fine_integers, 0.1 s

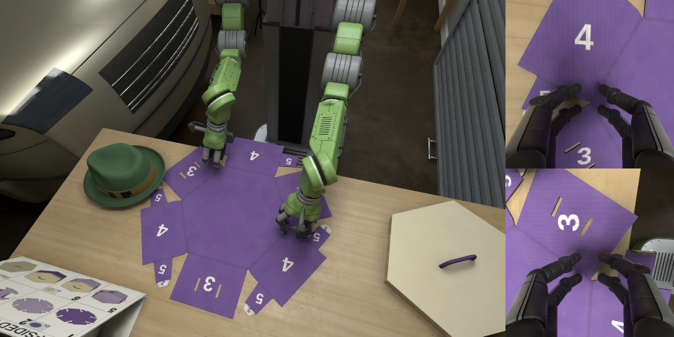R 520 -158 31, 19 -16 -97, -98 -8 -18, 24, tips 19 -20 146, 18 20 147, -18 20 147, -18 -20 147. L 696 152 31, 21 -15 -97, -1 -99 15, 24, tips 18 20 147, 18 -20 147, -18 -20 147, -18 20 147. Base. Camera 1042 181 868, -52 -20 -83, -27 96 -6
52038,-15810,3144,-22664,21251,-3857,2355,1879,-2001,14625,1842,1954,14689,-1842,1992,14654,-1842,-2041,14700,69592,15162,3145,29706,143,3118,2358,1844,2004,14658,1842,-1953,14708,-1842,-2025,14671,-1842,2044,14689,0,0,0

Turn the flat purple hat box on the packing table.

52443,-15550,2158,-22708,21251,-3937,2406,1880,-1986,14619,1842,1965,14684,-1842,2036,14726,-1842,-2097,14757,69397,14865,2208,29693,157,3145,2340,1844,2046,14687,1842,-1960,14703,-1842,-1997,14664,-1842,2072,14722,-4,19,2
